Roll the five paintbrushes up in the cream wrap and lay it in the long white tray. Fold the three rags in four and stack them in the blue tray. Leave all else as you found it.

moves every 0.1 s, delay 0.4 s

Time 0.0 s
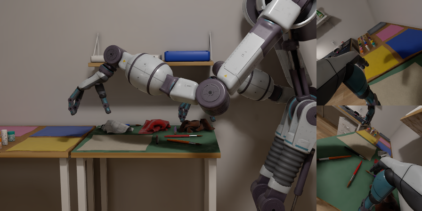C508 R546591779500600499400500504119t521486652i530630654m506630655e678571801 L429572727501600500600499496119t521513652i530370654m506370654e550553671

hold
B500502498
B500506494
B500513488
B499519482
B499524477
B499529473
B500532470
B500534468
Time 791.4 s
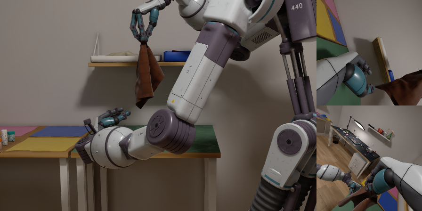C508 R486496712488599493406486470000t521549654i530561654m506565655e594507783 L464574715580461545549501413034t521469653i530415655m506415654e508567588

hold
hold
hold
hold
hold
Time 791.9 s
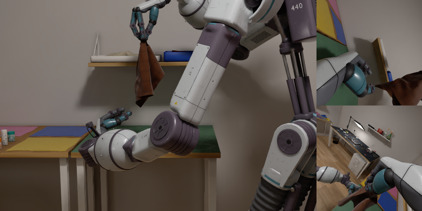C508 R486495712488599493406486470000t521549654i530561654m506565655e593506783 L465574715579458545550500413034t521469653i530415655m506415654e510569589

L502500501
L505499503
L509497504
L511496506
L512496507
L512495507
L512495506
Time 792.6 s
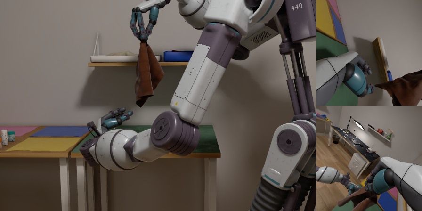C508 R486495712488599493406486470000t521549654i530561654m506565655e593506783 L467573715579458545549500413034t521469653i530415655m506415654e511569588

L512494506
L511494506
L510493506
L510492506
L509492506
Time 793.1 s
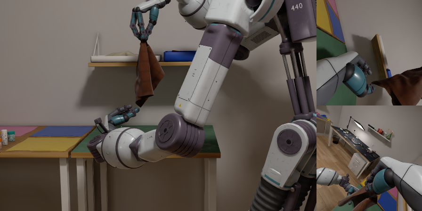C508 R486495712488599493406486470000t521549654i530561654m506565655e593506783 L474571719579458545549500413034t521469653i530415655m506415654e514571588

L507494504
L505496503
L503498502
hold
hold
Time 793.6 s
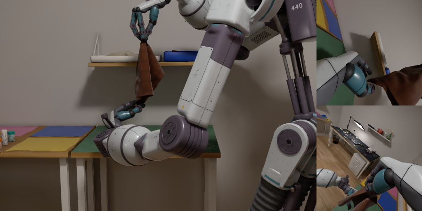C508 R486495712488599493406486470000t521549654i530561654m506565655e593506783 L479567722579458545549500413034t521469653i530415655m506415654e517572587

hold
Lt500498500i500503500m500503500
Lt500496500i500505500m500505500
Li500505500
Lt500497500i500505500m500505500
Lt500497500i500505500m500505500
Lt500497500i500505500m500505500
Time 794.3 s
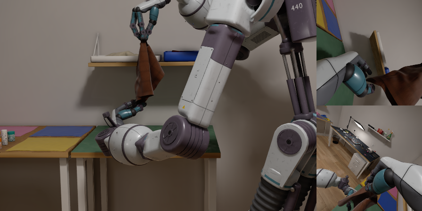C508 R486495712488599493406486470000t521549654i530561654m506565655e593506783 L480566723579458545549500413032t521468653i530416655m506416654e518572587

Lt500497500i500505500m500505500
Lt500497500i500505500m500505500
Lt500496500i500505500m500505500
Lt500496500i500505500m500505500
Lt500496500i500506500m500505500
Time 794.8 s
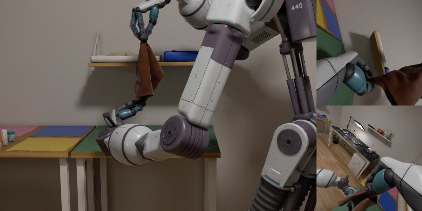C508 R486495712488599493406486470000t521549654i530561654m506565655e593506783 L480566723579458545549500413019t521463653i530424655m506424654e518572587

Lt500496500i500506500m500505500
Lt500496500i500505500m500505500
Lt500496500
Lt500496500
Lt499496500i500503499m500503500
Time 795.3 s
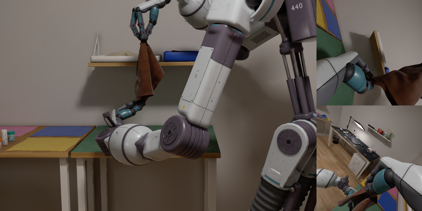C508 R486495712488599493406486470000t521549654i530561654m506565655e593506783 L480566723579458545549500413006t522458653i530432655m506432654e518572587

Lt499495500i500505499m500504500
Lt500495500
Lt500494500
Lt501494498i499505498m500502499
Lt501486496i499510497m500505498
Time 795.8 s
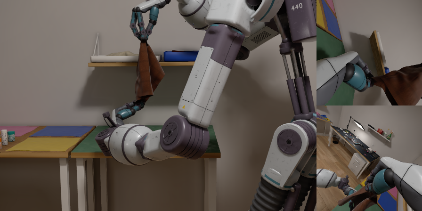C508 R486495712488599493406486470000t521549654i530561654m506565655e593506783 L480566723579458545549500413000t521454653i530435655m506437655e518572587

Lt502480493i499515495m500507497
Lt502478493i499516494m501507497
hold
Lm501505497
hold
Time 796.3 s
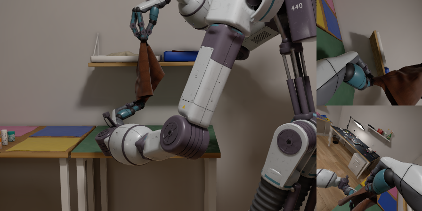C508 R486495712488599493406486470000t521549654i530561654m506565655e593506783 L480566723579458545549500413000t521452654i530436655m506439655e518572587

hold
hold
hold
hold
hold
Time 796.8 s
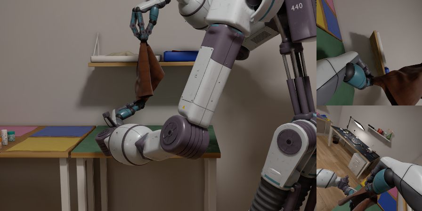C508 R486495712488599493406486470000t521549654i530561654m506565655e593506783 L480566723579458545549500413000t521452654i530437655m506440655e518572587

hold
hold
hold
hold
hold
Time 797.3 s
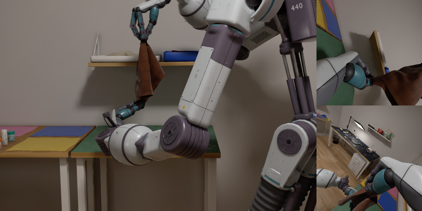C508 R486495712488599493406486470000t521549654i530561654m506565655e593506783 L480566723579458545549500413000t521452654i530437655m506440655e518572587

hold
R503499500 L498497499499500502500e493496495
R506499501499501500500 L496494499497499505500
R509499502498501501500 L493490498495498508500
R512500502497501501500 L492490498494498509500
R513499502497501501500 L491487497493498511500
R513499502497501500500 L491486498492497511500
R512499502496501500500 L490486498493497511500
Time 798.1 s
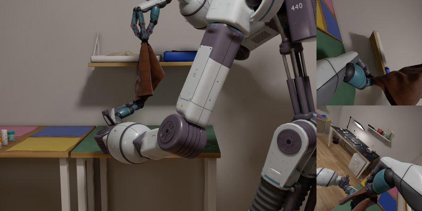C508 R487495712488599492405486471000t521549654i530561654m506565655e594506783 L479565722580462546550500413000t521452654i530437655m506440655e515570585

R512499502496501501500 L491486498493497511500
R511500504497501501500 L492486498493497511500
R511500504497501501500 L492486498492497511500
R510500503497501500500 L493487499492497511500e473475481
R508501503497502500500 L493486499492497511500
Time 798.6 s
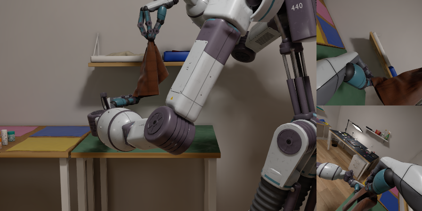C508 R494494713486598487405483474000t521549654i530561654m506565655e602509784 L474559722583484553554500416000t521452654i530437655m506440654e505563576

R507501503498504501500 L493486499492497511500
R507501503498505501500 L493486499491497510500
R508502504498505500500 L494486500491497510500
R507503504498505500500 L494487500491496510500
R507504504499505501500 L495487500491496510500
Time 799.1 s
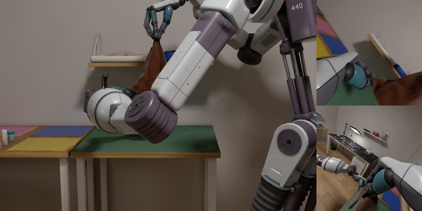C508 R499494714484597481405480477000t521549654i530561654m506565655e609512785 L470553721581510558559500419000t521451654i530437655m506440654e492551566

R506504504499506501500 L495486499491496510500
R506505504498506501500 L495486499491496509500
R506505504498505501500 L495487500491496509500
R505505505498505501500 L496487500491497510500
R505505505498505500500 L496487500491497510500
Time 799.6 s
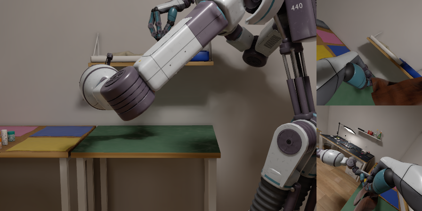C508 R503495716480596480403478487000t521549654i530561654m506565655e616514785 L466547721572534560564499423000t521451654i530437655m506441654e476533559

R505506504499506500500 L496487501491496510500
R504506504499506501500 L497487501491496510500
R504507504498506501500 L497488501491496510500
R504507505498507500500 L497489501490496509500
R503508505498509500500 L498488502489496508500
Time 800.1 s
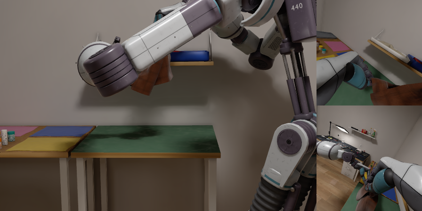C508 R506498718477595479403476498000t520549654i530561654m506565655e622518785 L463541721560556557570499428000t521451654i530437655m506441654e467518557

R503509505498511500500 L498488502489495507500
R503510504497512499500 L497489502489495507500
R503510504497512499500 L498489501489495507500
R503511505498511500500 L498490502489495507500
R503512505498511500500 L498490502489495508500
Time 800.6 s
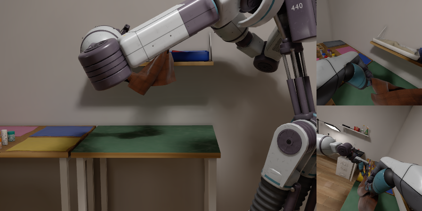C508 R508502721473594479404475512000t520549654i530561654m506565655e627521783 L461535721544575549575499434000t521451654i530437655m506441654e463515563

R503514505498512499500 L499489503489495507500
R502514505498512499500 L499490502489495507500
R502515505498511499500 L499490502489495507500e489492529
R502516504498511499500 L499491502489495507500e489491530
R502516504497511499500 L499491503489495507500
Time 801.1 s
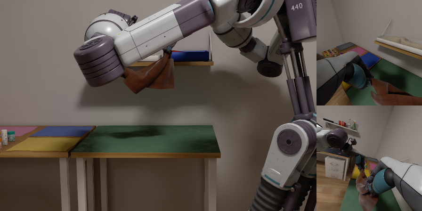C508 R509508723469593480409477534000t520549654i530561654m506565655e630527780 L458530721528588537582498443000t521451654i530437655m506441654e458513574

R501515505498511500500 L499492503490495507500
R500512504499509500500 L500492503492496505500
R500509502499506500500t502513496 L500495502494498503500
R500504501t502512496 L500498500496499502500
hold
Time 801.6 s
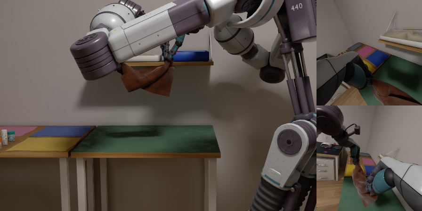C508 R510516726467593482418481554000t520549654i530561654m506566655e632533776 L457525722513597521587499452000t521451654i530437655m506441654e453510589

hold
hold
hold
hold
hold
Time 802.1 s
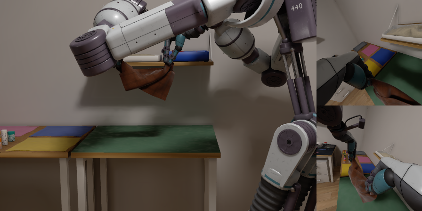C508 R510520727465592484424482562000t520549654i530561654m506566655e632536773 L457522722506599512590500455000t521451654i530437655m506441654e451508597

hold
hold
hold
hold
hold
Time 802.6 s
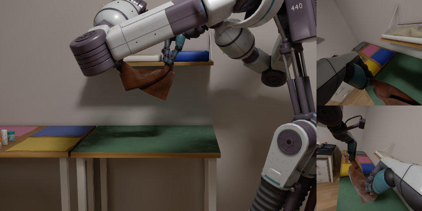C508 R510520728465592484424482562000t520549654i530560654m506566655e632536774 L457522722506599512589500455000t521451654i530437655m506441654e451508597

hold
R501499501t502508498i500499500m500499499
R501498502t501495500i500511502m500509500
R501498502t502491499i501519501m500515500
R501498502t502483499i501524500m501513499
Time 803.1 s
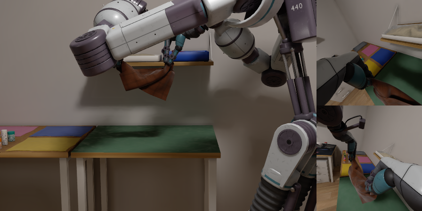C508 R510520727465592484424482562000t520549654i530560654m506566655e632536774 L457522722506599512589500455000t521451654i530437655m506441654e451508597

R502498502t501483500i500519499m500514500
Rt500489500i499511499
R501499501
Rm500501500
hold
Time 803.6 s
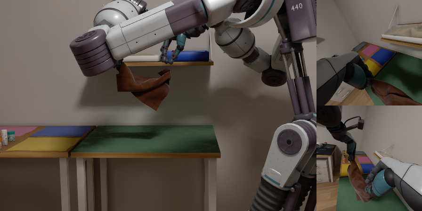C508 R511519728465592484424482562015t522541653i531575656m506578655e633536774 L457522722506599512589500455000t521451654i530437655m506441654e451508597

hold
hold
hold
hold
hold
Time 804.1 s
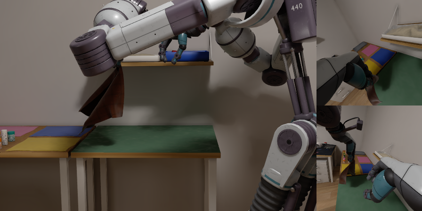C508 R511519729465592484424482562036t522530653i530586655m506586655e633535774 L457522722506599512589500455000t521451654i530437655m506441654e451508597

hold
hold
hold
hold
hold
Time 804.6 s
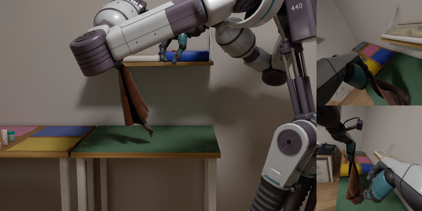C508 R511519729465592484424482562036t522530653i530586655m506586655e633535774 L457522722506599512589500455000t521451654i530437655m506441654e451508597

hold
hold
hold
hold
hold
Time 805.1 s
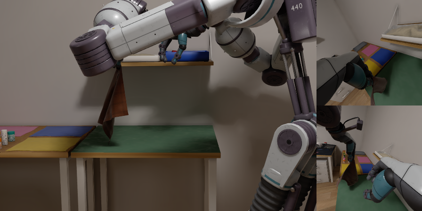C508 R511519729465592484424482562036t522530653i530586655m506586655e633535774 L457522722506599512589500455000t521451654i530437655m506441654e451508597

hold
hold
hold
hold
hold
